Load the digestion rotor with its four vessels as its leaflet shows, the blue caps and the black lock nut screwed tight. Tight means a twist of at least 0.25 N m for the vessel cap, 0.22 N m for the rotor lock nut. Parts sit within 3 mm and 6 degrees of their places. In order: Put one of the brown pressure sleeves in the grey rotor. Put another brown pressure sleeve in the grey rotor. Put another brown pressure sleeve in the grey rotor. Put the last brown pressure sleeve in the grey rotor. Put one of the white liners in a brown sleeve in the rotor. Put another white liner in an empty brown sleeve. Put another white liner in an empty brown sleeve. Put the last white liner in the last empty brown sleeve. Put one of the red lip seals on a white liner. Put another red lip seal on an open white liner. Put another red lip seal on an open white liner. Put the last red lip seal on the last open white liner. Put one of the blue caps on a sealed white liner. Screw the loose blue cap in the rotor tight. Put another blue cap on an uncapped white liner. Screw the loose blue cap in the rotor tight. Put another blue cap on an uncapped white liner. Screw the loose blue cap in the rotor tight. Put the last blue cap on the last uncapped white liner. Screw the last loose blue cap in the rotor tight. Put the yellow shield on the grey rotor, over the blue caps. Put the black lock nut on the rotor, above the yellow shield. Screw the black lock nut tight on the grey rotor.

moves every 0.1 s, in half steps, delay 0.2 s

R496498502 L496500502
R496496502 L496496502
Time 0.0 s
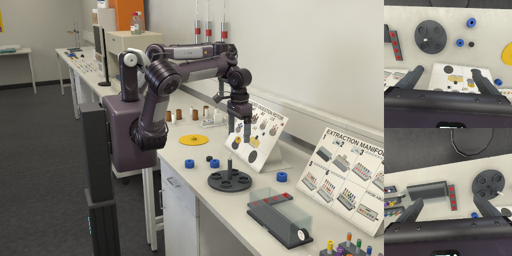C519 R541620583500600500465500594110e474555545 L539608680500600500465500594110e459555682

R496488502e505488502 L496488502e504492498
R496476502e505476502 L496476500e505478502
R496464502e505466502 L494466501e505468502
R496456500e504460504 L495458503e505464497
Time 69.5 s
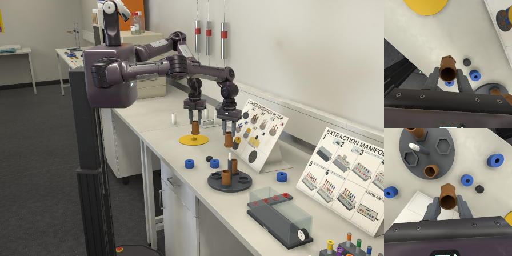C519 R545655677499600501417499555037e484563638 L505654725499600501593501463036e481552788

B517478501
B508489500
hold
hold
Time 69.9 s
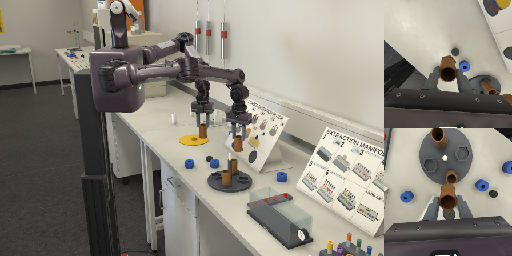C519 R552654667500600500417500555037e492563627 L511654714500600500593500463036e487552778

hold
hold
hold
hold
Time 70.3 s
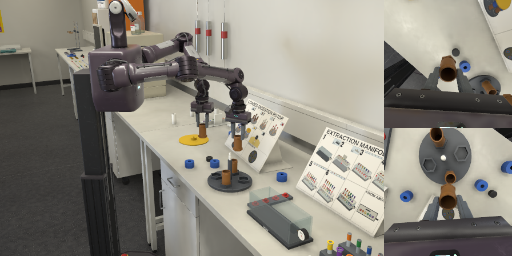C519 R551654669500600500417500555037e491563627 L511654716500600500593500463036e487552778

hold
hold
hold
R495502489500486500500
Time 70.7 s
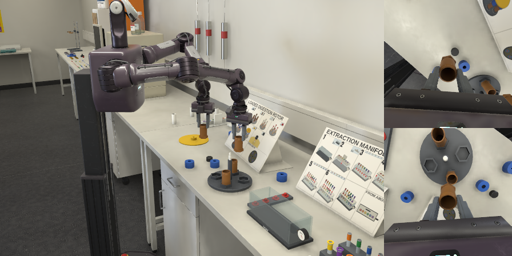C519 R551654668500600500417500555037e491563627 L511654715500600500593500463036e488552777

R499506476500470500500
R502512463500456500500
R503514456500444500500
R503516452502436499500
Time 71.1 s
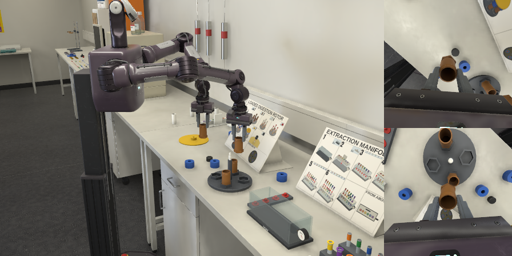C519 R552656664500600500407500537037e492562625 L511654716500600500593500463036e488552777

R503518449502432499500
R501518448500430500500
R502518450499428498500e500510482
R502524454500428500500e502526486
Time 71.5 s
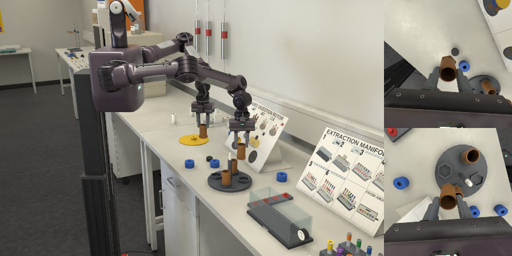C519 R553660653500600500401500487037e491561619 L511654715500600500593500463036e488552777

R501534462500430500500e502530495
R501542470500430500500e503534505
R498546483500430500500e502542513
R496542493499438498500e500540513
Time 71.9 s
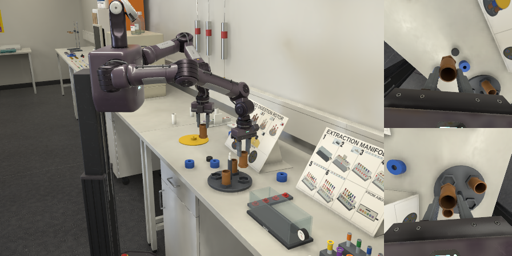C519 R554669645499600500426499432037e491566616 L511654715500600500593500463036e488552777

R496536496499448498500e501536515
R496528497502466499500e501532515
R495522498502484499500e500528513
R495512498e500518513
